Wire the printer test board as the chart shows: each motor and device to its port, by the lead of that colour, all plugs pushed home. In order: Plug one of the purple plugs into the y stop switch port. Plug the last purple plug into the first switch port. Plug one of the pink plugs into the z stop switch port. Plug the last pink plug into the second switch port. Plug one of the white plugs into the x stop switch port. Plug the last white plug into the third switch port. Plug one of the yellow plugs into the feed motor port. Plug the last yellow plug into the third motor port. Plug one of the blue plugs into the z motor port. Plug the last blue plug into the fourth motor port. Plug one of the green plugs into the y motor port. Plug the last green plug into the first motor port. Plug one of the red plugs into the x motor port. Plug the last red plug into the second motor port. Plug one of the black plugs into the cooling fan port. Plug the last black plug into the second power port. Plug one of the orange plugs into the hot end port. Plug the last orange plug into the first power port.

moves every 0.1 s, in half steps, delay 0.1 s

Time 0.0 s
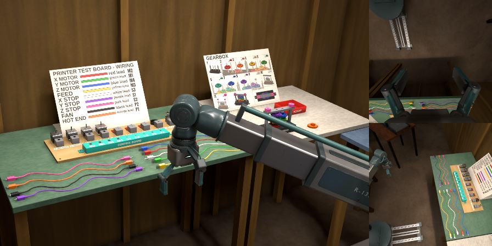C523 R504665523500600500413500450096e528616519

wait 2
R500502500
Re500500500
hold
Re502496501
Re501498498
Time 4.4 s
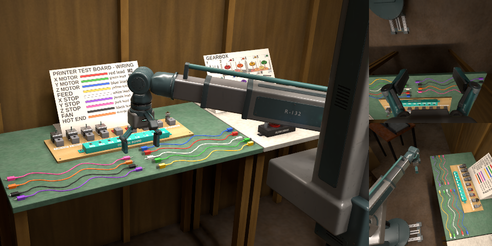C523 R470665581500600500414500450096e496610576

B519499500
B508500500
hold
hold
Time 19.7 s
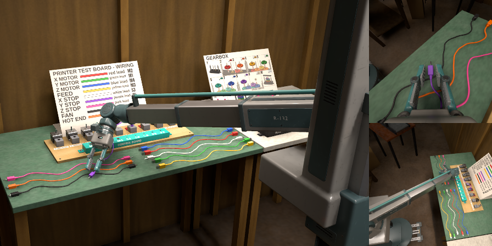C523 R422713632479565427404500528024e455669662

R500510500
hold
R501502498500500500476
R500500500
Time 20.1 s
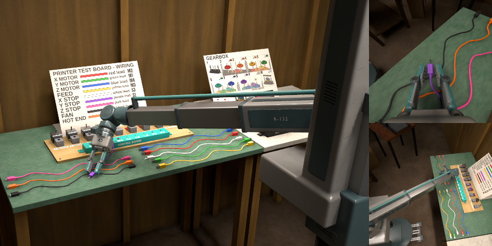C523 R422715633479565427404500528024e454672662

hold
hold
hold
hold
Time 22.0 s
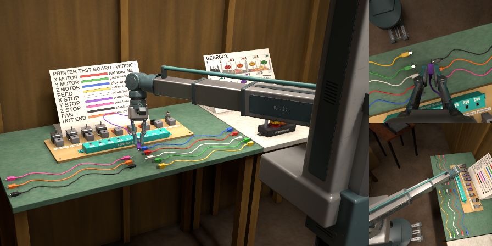C523 R464694657505596472406496467013e481637658

R486496570568482527500
R469500568568484531500
R457504570567486533500
R447510580568488531500
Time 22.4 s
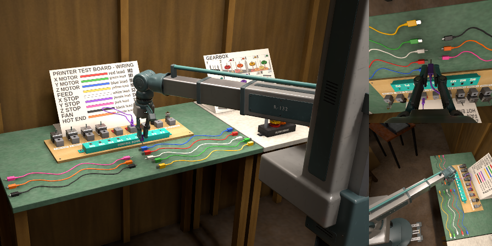C523 R464693669493599512411499455013e489635649

R440518590565490528500
R436526592554494520500
R438528586537496512500
R449524572522498507500
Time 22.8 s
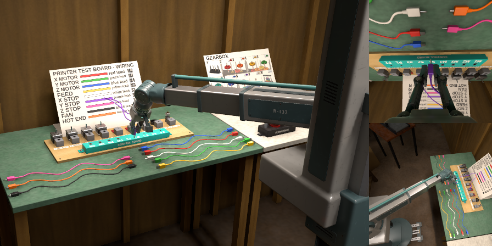C523 R455695684476585546414503449013e489643645

R464518553
R481510530
hold
hold
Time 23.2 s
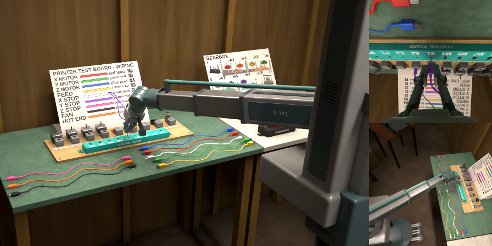C523 R447699694473580554414506449013e484649651

hold
hold
R497508501501500498500
R496514502
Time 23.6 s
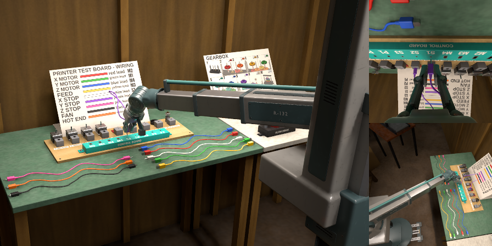C523 R447699695473580554414505449013e483649651

R496520502
R499518502
hold
hold
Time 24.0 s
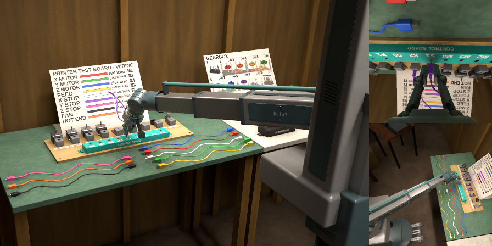C523 R447702695474580554414507449013e483652651

hold
hold
R500510500
R500520500
R500526500
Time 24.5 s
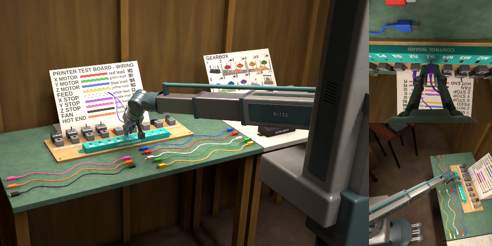C523 R447703695473579555414506449013e483653651

R500528500
hold
hold
R497508501
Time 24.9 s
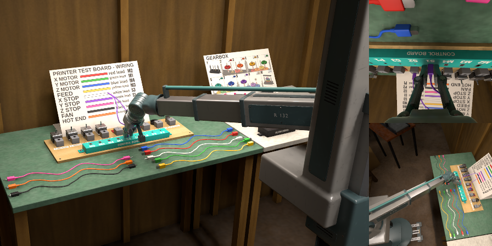C523 R447705695473579555414506449013e483655651

R497502501
R499498502
R499496502
R499494502498500499500
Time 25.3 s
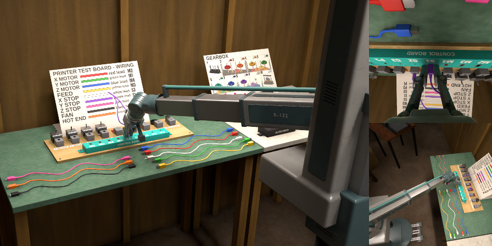C523 R447705695473580554414506449013e483655651

hold
hold
hold
R499496502502500501514
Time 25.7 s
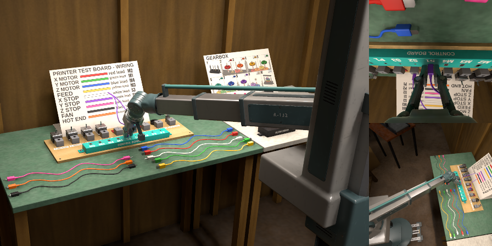C523 R447705695474580553414506449013e482654651

R500496500502500501508
hold
hold
hold
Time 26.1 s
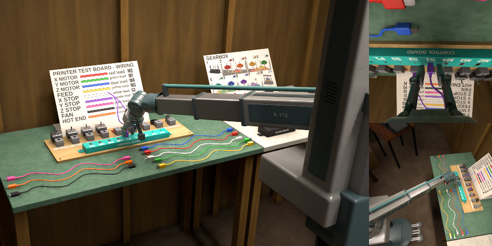C523 R447704695474580554414506449025e482654651

R500500500
R499498497
R504484490
R511466476
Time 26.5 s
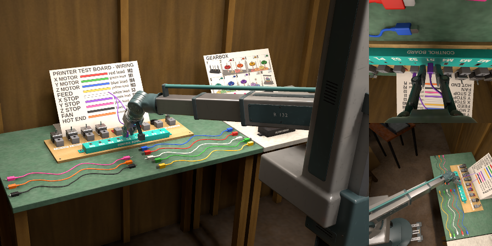C523 R447704695474580554414506449021e483654651

R521438459
R528418442499498497500
R528412430491488487500
R527424425482474476503
